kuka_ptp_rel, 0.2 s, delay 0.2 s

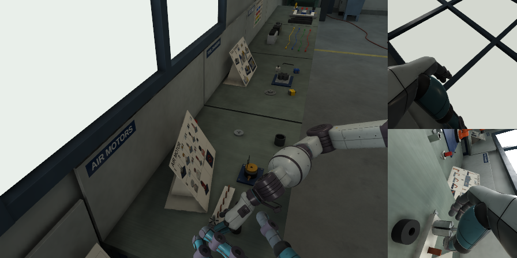R joints 65 29 -72 107 18 -53 -11, 711 77 78, 69 -15 -71, 22 98 1, 53, tips 21 22 153, 33 95 155, 9 95 154. L joints 31 26 37 134 48 -49 70, 570 455 601, 79 -59 17, -50 -77 -39, 119, tips 21 14 152, 30 -130 154, 6 -130 154. Torso joints 531. Base. Camera 525 738 1003, 32 -75 -58, -93 -37 -2

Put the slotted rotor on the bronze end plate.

R: PTP_REL {A1 -0.06, A2 -0.13, A3 -0.05, A4 -1.12, A5 0.10, A6 1.00, A7 -0.33}
R: GRIP(52.8)
L: PTP_REL {A1 0.02, A2 -0.01, A3 -0.02, A4 0.07, A5 -0.06, A6 -0.05, A7 0.04}
